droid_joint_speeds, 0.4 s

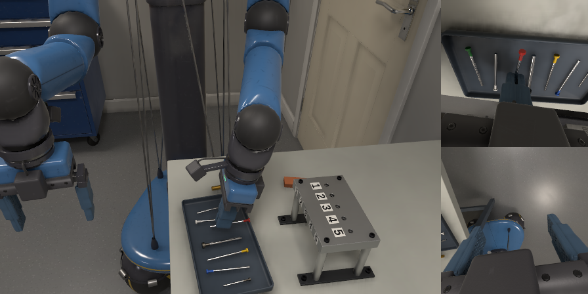R joints 8 24 83 0 -107 -8, 572 -283 157, 0 0 -100, 0 -100 0, 94. L joints -20 23 63 13 -82 102, 539 -1 40, -1 -23 -97, 99 -10 1, 2. Torso joints 753. Camera 1004 -116 595, -77 18 -61, 21 98 1

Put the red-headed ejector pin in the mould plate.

[0.00, 0.00, 0.00, 0.00, 0.00, 0.00, 0.00, -0.10, -0.06, 0.55, -0.96, -0.61, -0.38, 1.00, 0.000]
